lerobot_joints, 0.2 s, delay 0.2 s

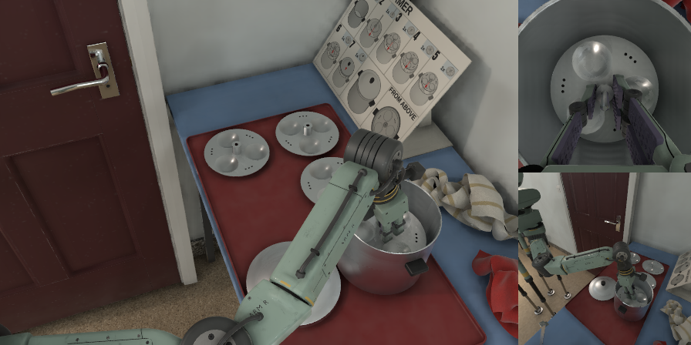R joints 48 94 -74 63 77 -90 -153, 909 -215 114, 31 -8 -95, -25 -97 0, 20. Torso joints 614. Camera 351 -474 914, 44 49 -75, 74 -67 0
{"j1.pos": 48.5, "j2.pos": 94.0, "j3.pos": -73.6, "j4.pos": 62.5, "j5.pos": 77.4, "j6.pos": -89.9, "j7.pos": -152.9, "grip.pos": 17, "t1.pos": 613.9}

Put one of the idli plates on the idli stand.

{"j1.pos": 49.9, "j2.pos": 90.9, "j3.pos": -76.9, "j4.pos": 65.3, "j5.pos": 76.5, "j6.pos": -85.9, "j7.pos": -151.3, "grip.pos": 0, "t1.pos": 613.3}
